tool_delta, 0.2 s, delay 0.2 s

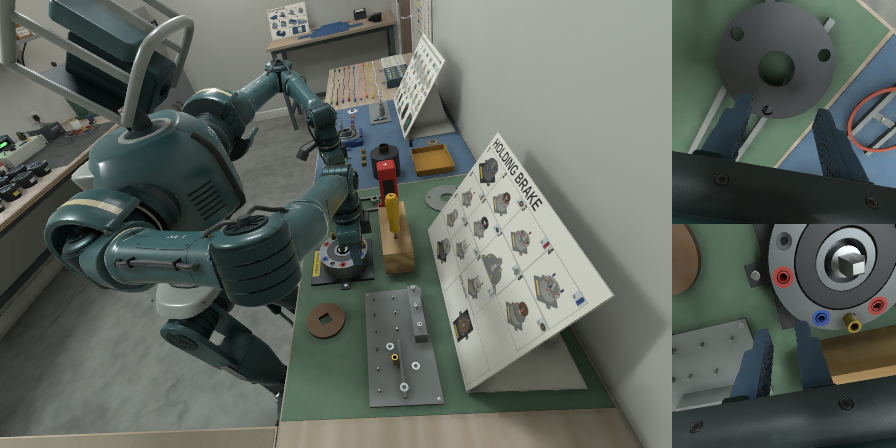R -63 552 528, 1 100 0, 4 0 100, 21. L -108 550 841, 0 100 0, -31 0 95, 53. Base. Camera 637, -13 64 76, 98 20 0

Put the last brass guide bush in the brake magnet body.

R475406506499501500500 L500500500
